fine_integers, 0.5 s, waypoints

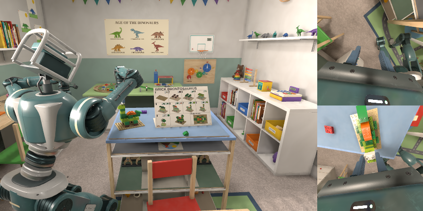R 533 -57 206, 0 -2 -100, -65 -76 2, 30. L 329 252 171, -1 0 -100, -38 -93 0, 54. Base. Camera -554 -783 584, 88 37 -31, 38 -92 0
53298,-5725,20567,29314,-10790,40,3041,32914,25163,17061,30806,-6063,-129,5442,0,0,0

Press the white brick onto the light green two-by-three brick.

53301,-5774,19672,29396,-11195,40,27,32919,25139,17086,30806,-6068,-125,5442,4,1,-1
